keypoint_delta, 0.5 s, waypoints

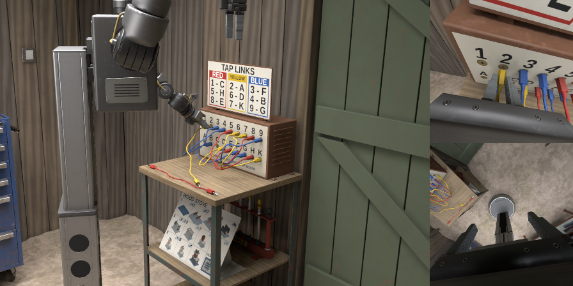R 59 65 1544, 0 100 0, 21 0 -98, 110. L -38 529 2304, 59 64 50, 64 1 -76, 17. Base. Camera 1510, 0 26 97, 100 -2 0

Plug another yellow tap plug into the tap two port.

R498499498499501499499501499 L520499517490500512513500486
